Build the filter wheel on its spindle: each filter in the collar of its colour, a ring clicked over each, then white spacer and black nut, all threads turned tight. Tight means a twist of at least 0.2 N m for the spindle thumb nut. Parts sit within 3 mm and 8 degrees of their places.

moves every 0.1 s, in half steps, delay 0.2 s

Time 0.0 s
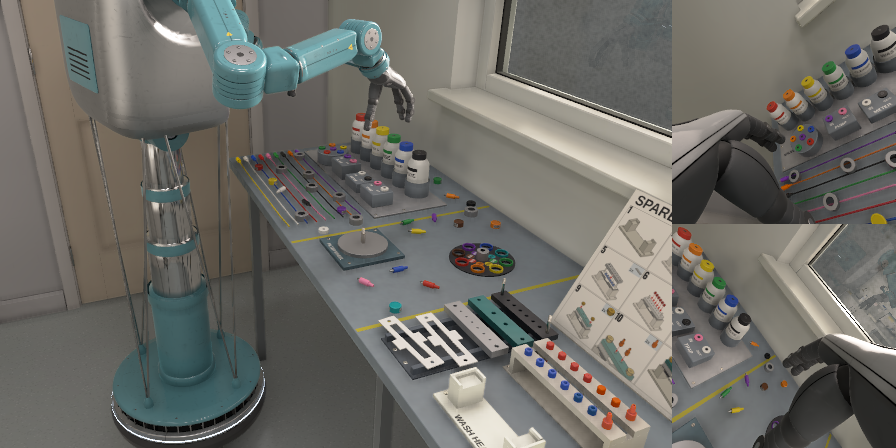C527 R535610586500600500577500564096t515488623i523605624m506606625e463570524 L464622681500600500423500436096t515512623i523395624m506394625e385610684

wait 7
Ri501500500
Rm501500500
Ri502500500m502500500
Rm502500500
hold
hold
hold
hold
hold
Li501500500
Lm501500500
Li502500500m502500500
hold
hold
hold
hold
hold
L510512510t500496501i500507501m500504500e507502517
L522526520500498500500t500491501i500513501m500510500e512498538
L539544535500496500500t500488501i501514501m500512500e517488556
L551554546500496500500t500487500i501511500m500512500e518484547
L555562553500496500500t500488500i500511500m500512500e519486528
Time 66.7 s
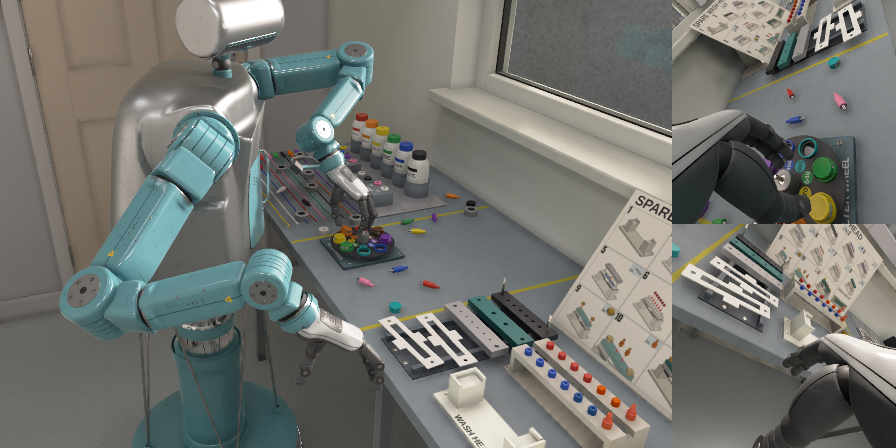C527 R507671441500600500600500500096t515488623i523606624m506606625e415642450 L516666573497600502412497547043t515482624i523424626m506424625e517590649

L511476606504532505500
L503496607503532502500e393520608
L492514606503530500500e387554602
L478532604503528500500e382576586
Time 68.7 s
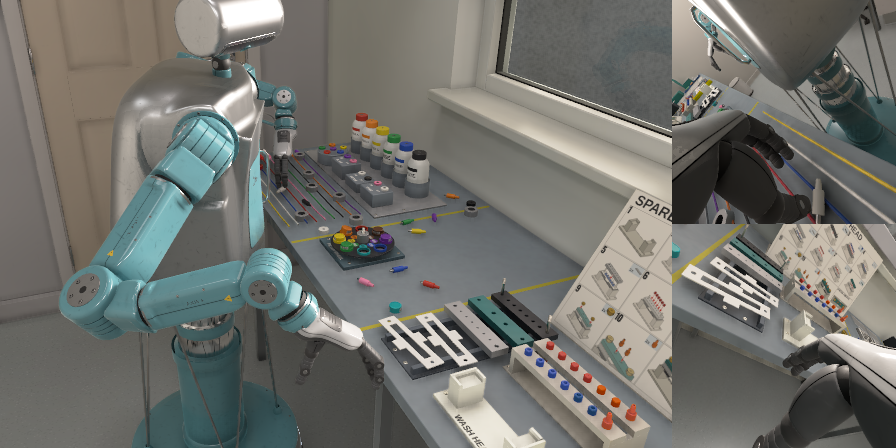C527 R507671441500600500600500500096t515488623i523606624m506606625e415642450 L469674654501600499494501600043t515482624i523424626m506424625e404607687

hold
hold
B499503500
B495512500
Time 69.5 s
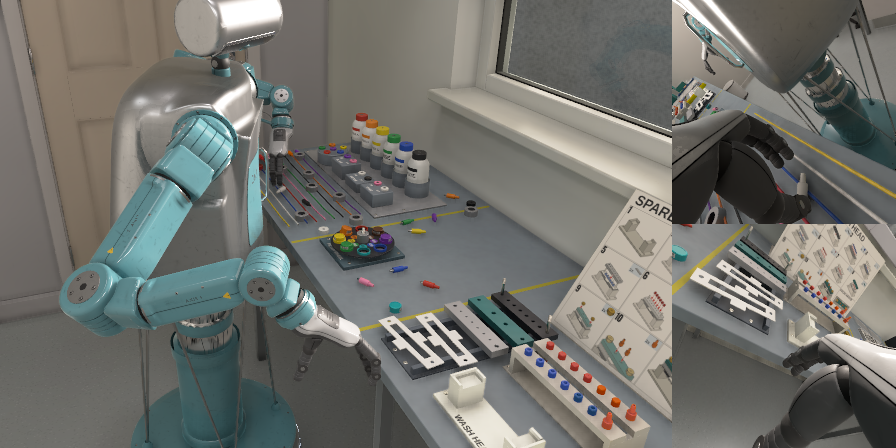C527 R505672446500600500600500500096t515488623i523606624m506606625e413642455 L466674659500600500496500600043t515482624i523424626m506424625e402606692

B478556498
B479554498
B481548499
B484540500
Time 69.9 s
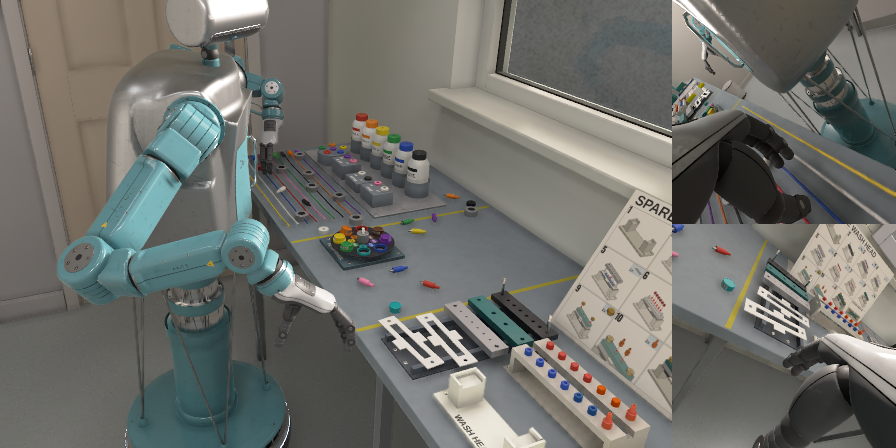C527 R495671468500600500600500500096t515488623i523606624m506606625e403642477 L457675682500600500497500600043t515482624i523424626m506424625e393606715

B488528499
B494515499
hold
hold
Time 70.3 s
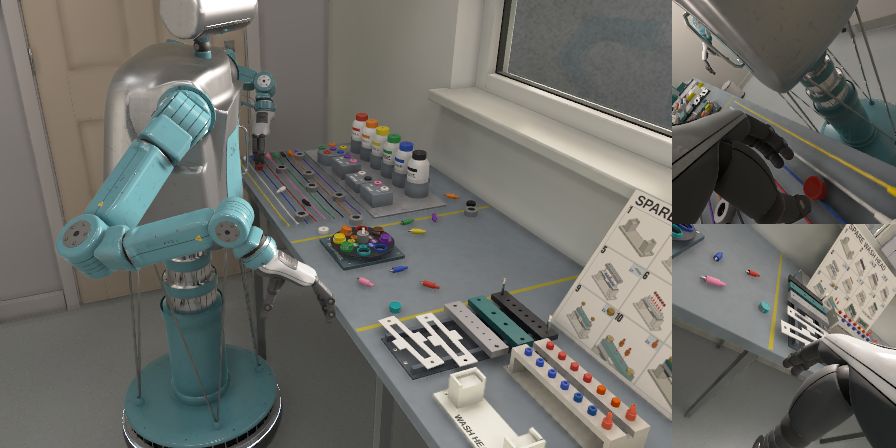C527 R488671487500600500600500499096t515488623i523606624m506606625e396642495 L450675700500600500497500600043t515482624i523424626m506424625e386606733

hold
hold
hold
hold
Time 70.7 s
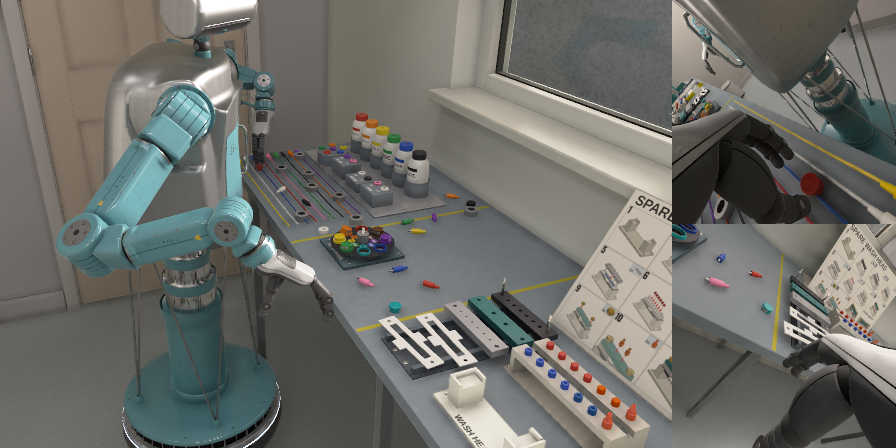C527 R488671487500600500600500499096t515488623i523606624m506606625e395642496 L450675701500600500497500600043t515482624i523424626m506424625e386606734

L493504503t501497500i500503500m500503500
L489512505500498500500i500502500m500501500
L490522503t501492499i500503499m500503499
L496530502t500499500i500501500m500501500
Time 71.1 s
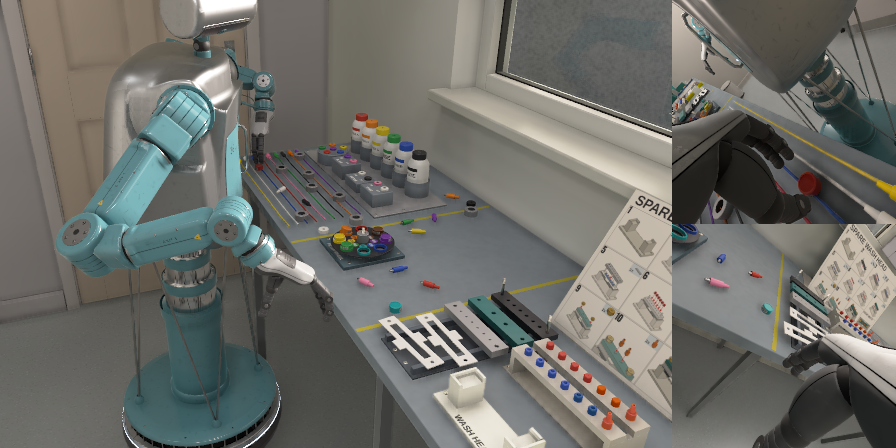C527 R488671487500600500600500499096t515488623i523606624m506606625e395642496 L449675701500600500497500600041t515481624i523426626m506425625e386606734

L499526502t500497500i500502500m500502500
L502518501t500502500i500501500
Lt500498500
L500502500t500502500
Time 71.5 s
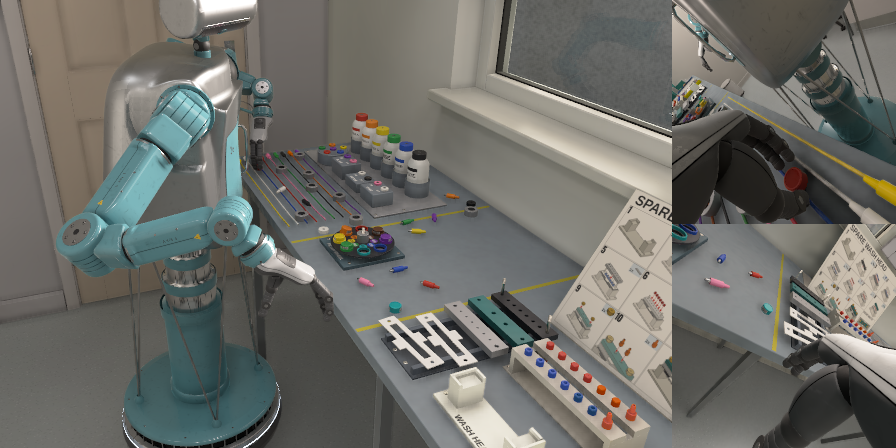C527 R488671487500600500600500499096t515488623i523606624m506606625e395642496 L448681702500600500496500600035t515477624i523428625m506427625e386606734

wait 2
L500502500t500496500i501504500m500505500
Lt500496500
Li500504500m500505500
Lt500497500i500504500m500505500
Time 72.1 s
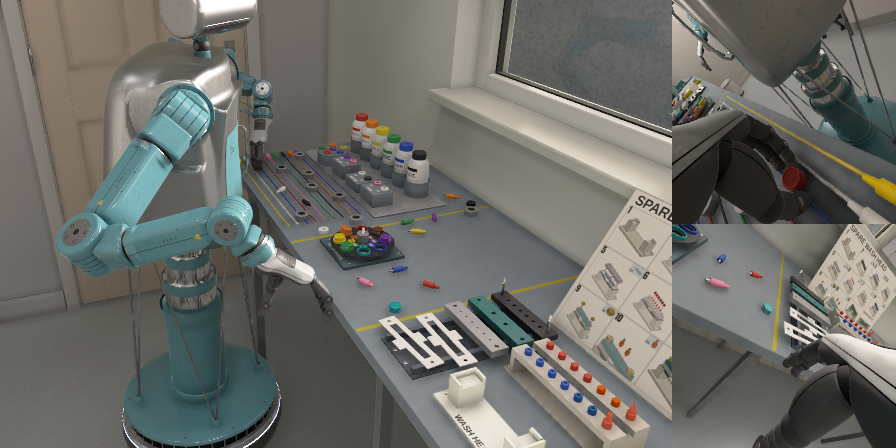C527 R488671487500600500600500499096t515488623i523606624m506606625e395642496 L448681702500600500496500600034t515478624i524429625m506429625e386606734

Li500504500m500505500
Lt500497500i500504500m500505500
Lt499497500i500504500m500505500
Lt499501500i500504500m501500500
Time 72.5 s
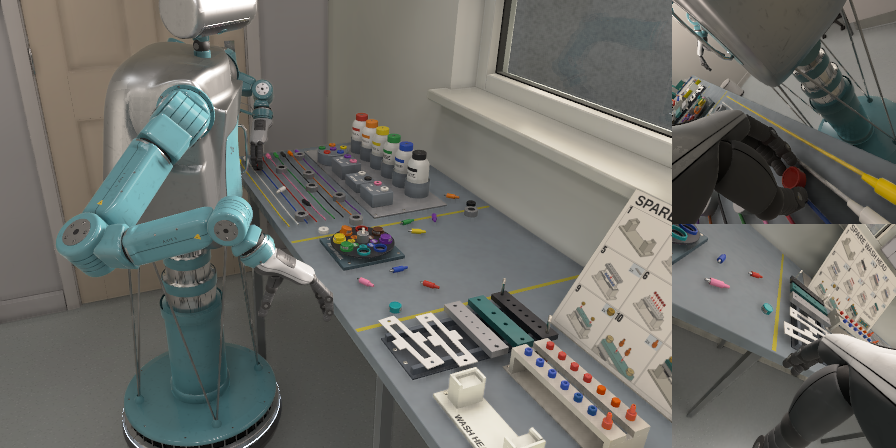C527 R488671487500600500600500499096t515488623i523606624m506606625e395642496 L448681702500600500496500600023t516473624i524435625m506435625e386606734

Li500504500m500499500
Lt500499500i499500500m500501499
Lt501494499i499500500m500504499
Lt501491498i499501499
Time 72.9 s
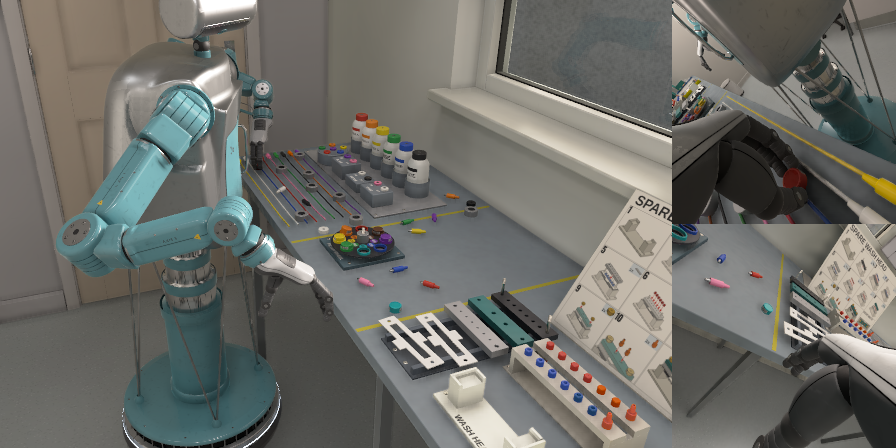C527 R488671487500600500600500499096t515488623i523606624m506606625e395642496 L448681702500600500496500600022t515474624i524439625m507437626e386606734

Lt501493499
Lt500492499i500503499m500504499
Li500504499m500505498
Lt500492498m499506498
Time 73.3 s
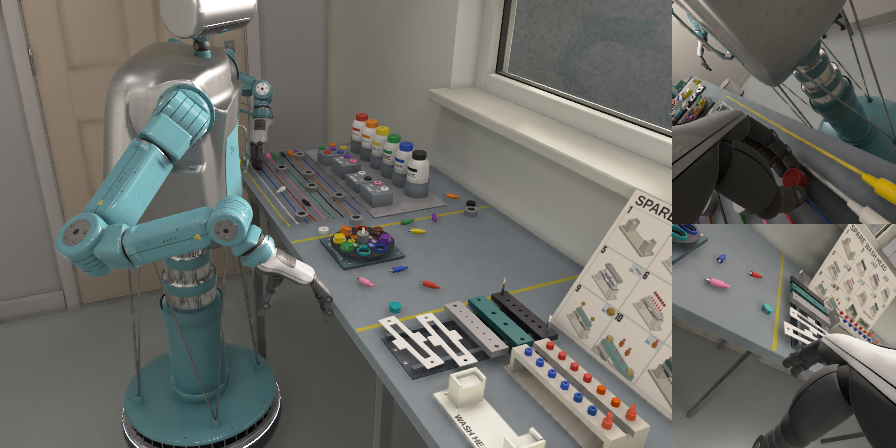C527 R488671487500600500600500499096t515488623i523606624m506606625e395642496 L448681702500600500496500600019t515472624i523438625m507438626e386606734

Lt500491498
hold
Li499504499
hold
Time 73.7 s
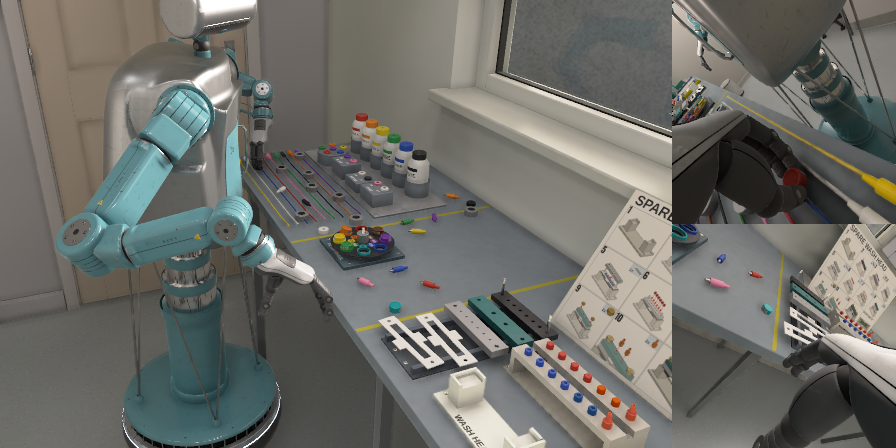C527 R488671487500600500600500499096t515488623i523606624m506606625e395642496 L448681702500600500496500600019t515472624i524439625m506438625e386606734

Lt500490498
Lt500490497
L501498498
L507486493m500506498
L517476483
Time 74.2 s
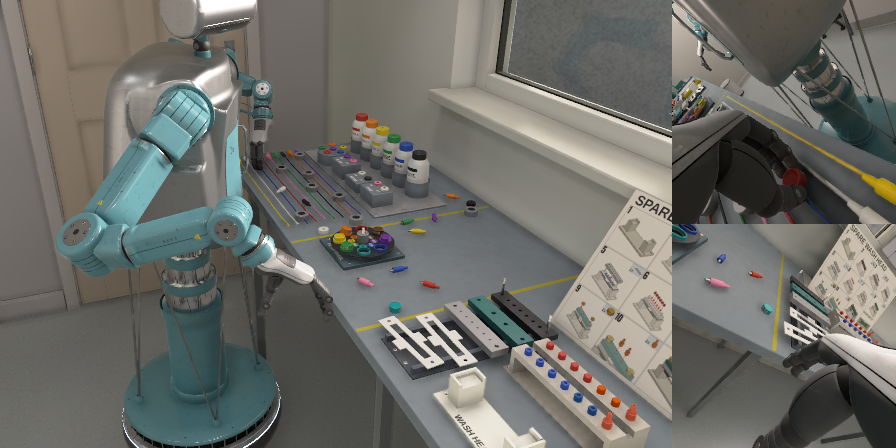C527 R488671487500600500600500499096t515488623i523606624m506606625e395642496 L448681702500600500496500600018t515472624i524439625m506438626e386606734

L541476458t500489498e539508525
L566484434t500489497m500507497e579516543
L578490420i499505499
L577492417
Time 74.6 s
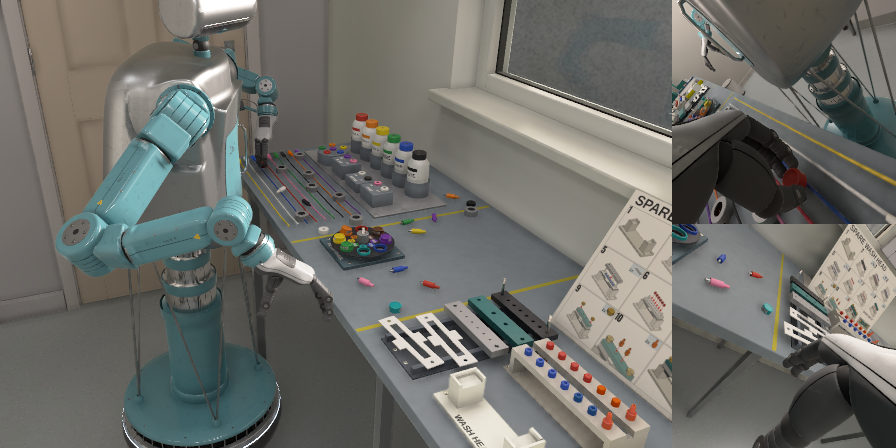C527 R487671487500600500600500499096t515488623i523606624m506606625e395642496 L454677695500600500496500600018t515472624i524439625m506438626e390607736

L574494415
L572494414
L574494412
L574494412
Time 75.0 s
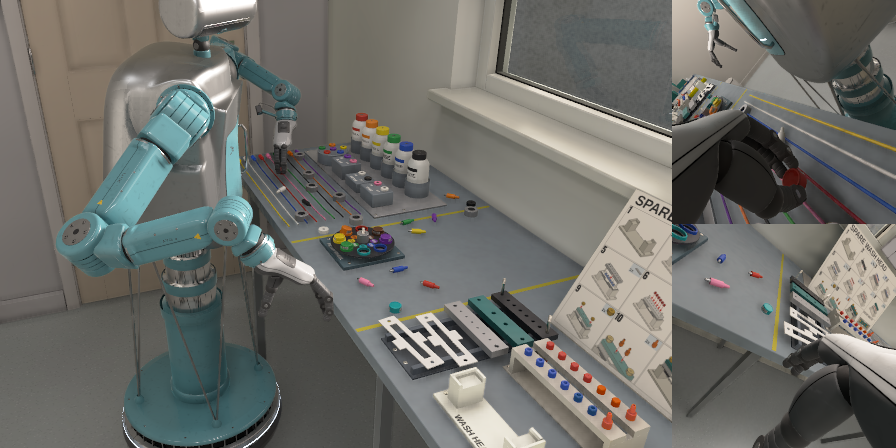C527 R488671487500600500600500499096t515488623i523606624m506606625e395642496 L469676678499600500497500600018t515472624i523439625m506438625e417607746

L570494410
L567494411
L565494407
L565494404
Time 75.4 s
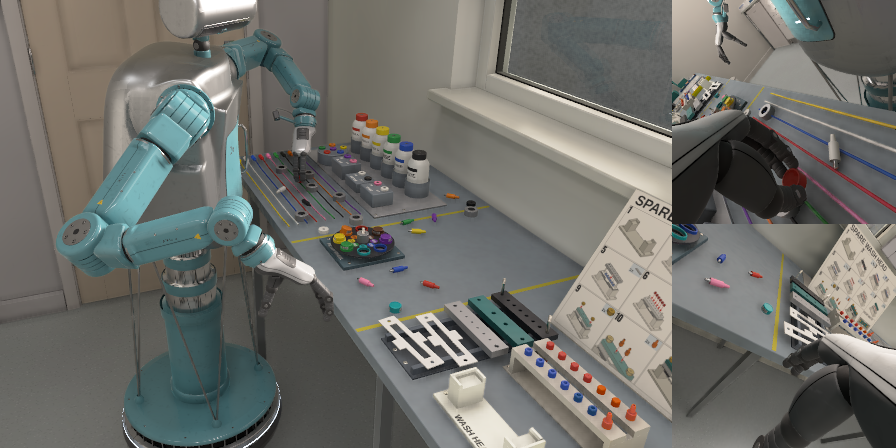C527 R488671487500600500600500499096t515488623i523606624m506606625e395642496 L484674659499600500497500600018t515472624i523439625m506438625e451601744

L562494404
L564494405
L562494404
L559492402
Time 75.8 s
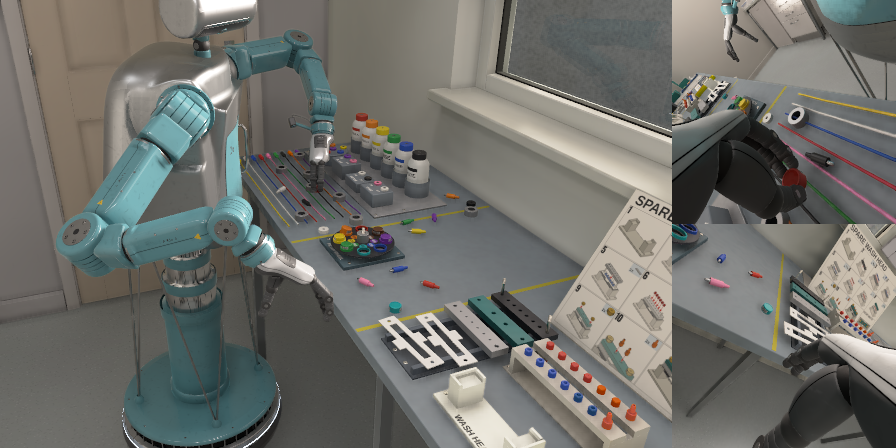C527 R488671487500600500600500499096t515488623i523606624m506606625e395642496 L496673639499600500497499600018t515472624i523439625m506438625e477599730

L556492402
L554494401e558500406
L554494401e550500403
L553494400
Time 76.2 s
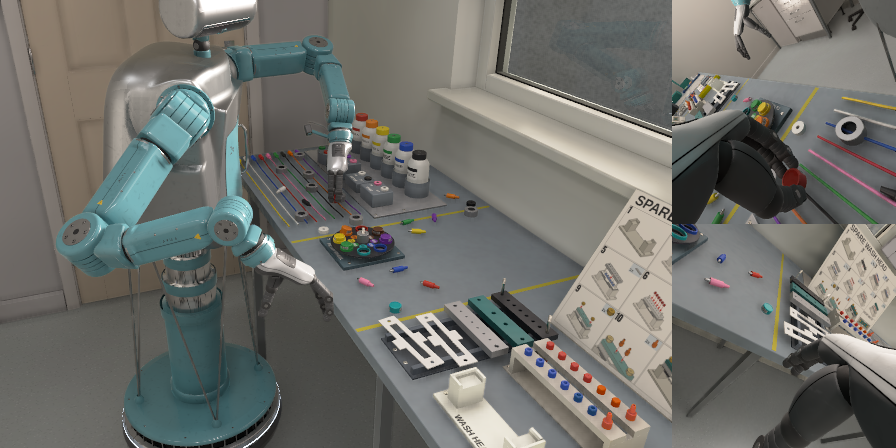C527 R488671487500600500600500499096t515488623i523606624m506606625e395642496 L508672619499600500497500600018t515472624i523439625m506438625e493600711

L550494401
L548494404
L539496420
L527500443e510506441
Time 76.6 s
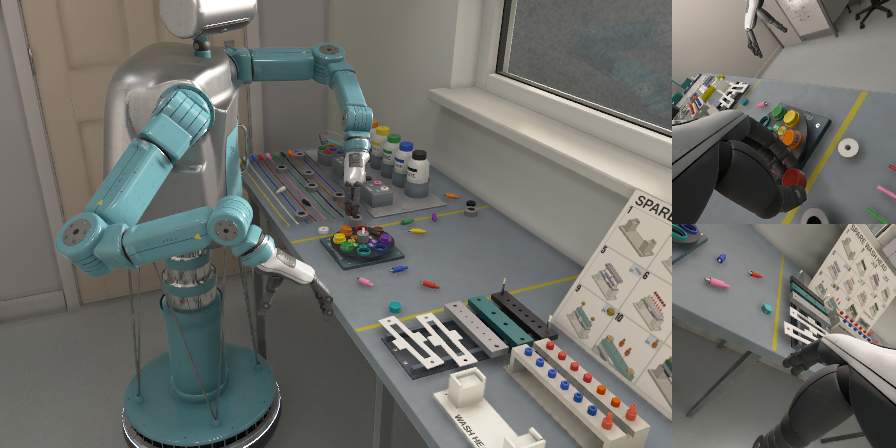C527 R488671487500600500600500499096t515488623i523606624m506606625e395642496 L518671597499600500497500600018t515472624i523439625m506438625e502601690

L515502471
hold
hold
hold
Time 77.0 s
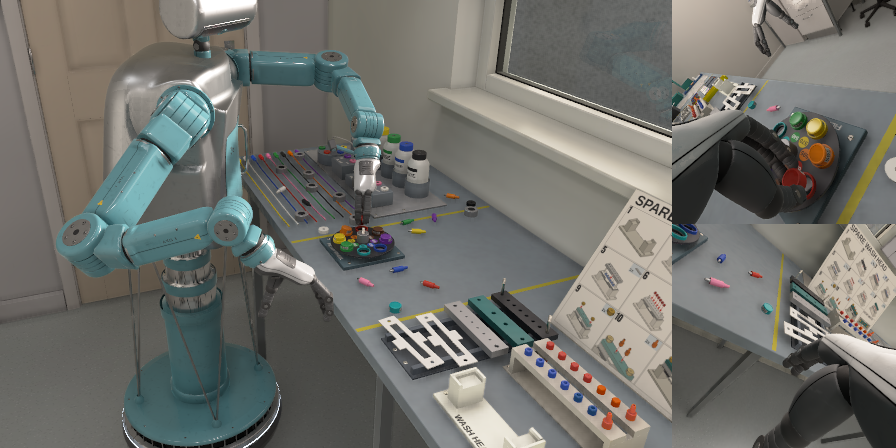C527 R488671487500600500600500499096t515488623i523606624m506606625e395642496 L523671587499600500496500600018t515472624i523439625m506438625e504603677

hold
L501510498
L500518497
L500520497
L501514498
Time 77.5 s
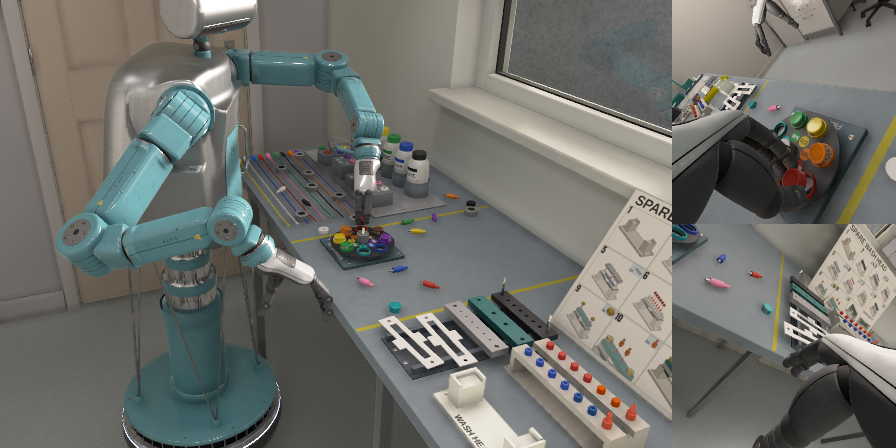C527 R488671487500600500600500499096t515488623i523606624m506606625e395642496 L523671587500600500496500600018t515472624i523439625m506438625e504604677

L500512500
L500510500
hold
hold
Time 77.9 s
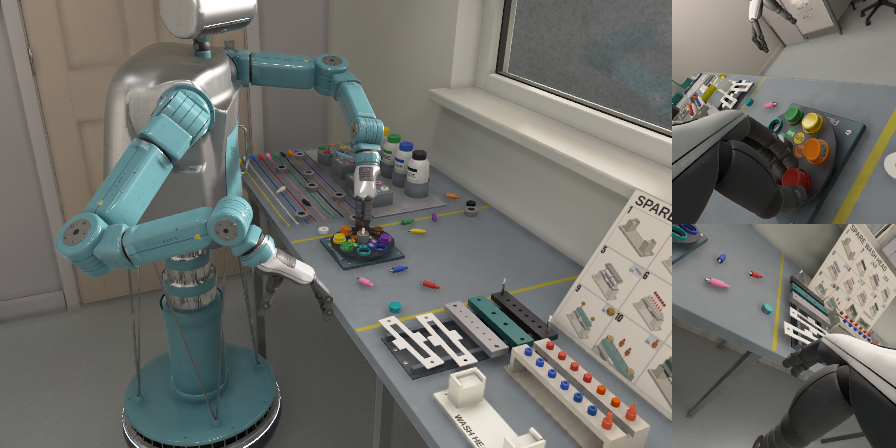C527 R488671487500600500600500499096t515488623i523606624m506606625e395642496 L523675587500600500496500600018t515472624i523439625m506438625e504606676

L500502500500498500500t500491498i500503499m500505498
L500502500500496500500t500497500i500501500m500502500
L500502500500494500500t500501500i500499500m500499500
L500502500502494501500t500501500i500498500m500498500
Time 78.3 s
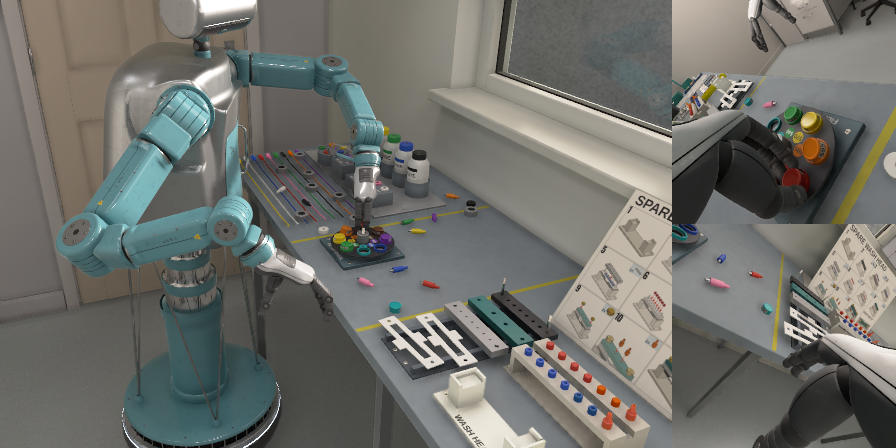C527 R488671487500600500600500499096t515488623i523606624m506606625e395642496 L523675587500600500496500600018t515472624i524439625m506439625e504606676

Lt500501499i500498500m500497500
L500502500500498500500t500502499i500497500m500497500
Lt500505500i500493500m500491501
L500500500i500493500m500490501
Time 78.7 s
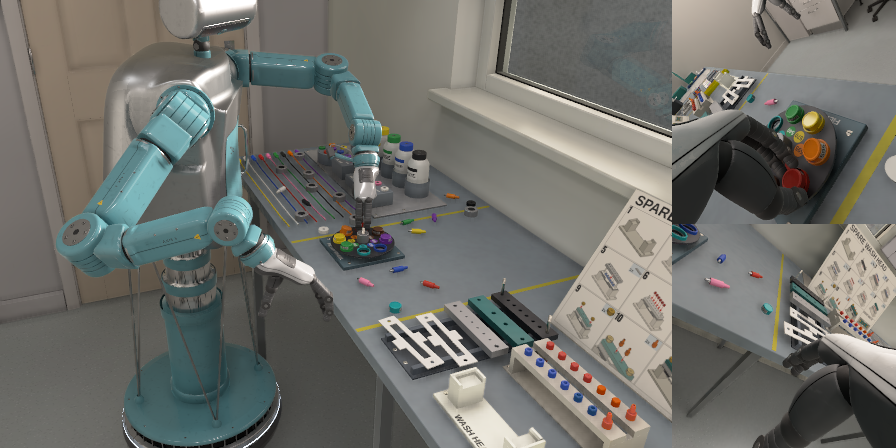C527 R488671487500600500600500499096t515488623i523606624m506606625e395642496 L523675587500600500492500600022t515475624i524438625m506438625e504605676

Lt500502501
Lt500499500i500497500m500497500
R502500501t500502501i500494501m500497500 L498496499t501500500i500497500m501496500
R517502507500496500500t500508501i500489501m500492500 L500480500t500504500i500494500m501491500
